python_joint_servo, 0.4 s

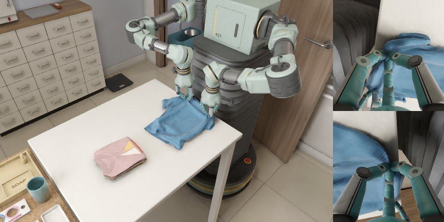R joints 79 20 -99 124 -130 97 113, 321 -28 874, -11 6 -99, -78 62 12, 2, tips 0 -5 147, 8 7 147, -8 7 147. L joints 91 35 -115 130 104 -79 -19, 329 131 873, -12 -6 -99, 71 69 -12, 2, tips 0 7 147, 8 -6 148, -8 -6 147. Torso joints 390. Base. Camera 1070 662 1642, -51 -57 -65, -74 67 0
right.servo_j([1.374, 0.355, -1.726, 2.157, -2.267, 1.688, 1.971])
right.gripper.move(0.002)
right.move_thumb(0.000, -0.005, 0.147)
right.move_index(0.008, 0.007, 0.147)
right.move_middle(-0.008, 0.007, 0.147)
left.servo_j([1.588, 0.616, -2.005, 2.261, 1.812, -1.386, -0.336])
left.gripper.move(0.002)
left.move_thumb(0.000, 0.007, 0.147)
left.move_index(0.008, -0.006, 0.148)
left.move_middle(-0.008, -0.006, 0.147)
torso.move(0.390)
base.move(0.000, 0.000, 0.000)

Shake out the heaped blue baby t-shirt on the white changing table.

right.servo_j([1.341, 0.358, -1.740, 2.169, -2.279, 1.679, 1.978])
right.gripper.move(0.033)
right.move_thumb(0.000, 0.021, 0.129)
right.move_index(-0.023, -0.013, 0.120)
right.move_middle(0.023, -0.013, 0.120)
left.servo_j([1.556, 0.613, -2.017, 2.271, 1.787, -1.380, -0.327])
left.gripper.move(0.033)
left.move_thumb(0.000, -0.018, 0.129)
left.move_index(-0.026, 0.015, 0.118)
left.move_middle(0.023, 0.014, 0.120)
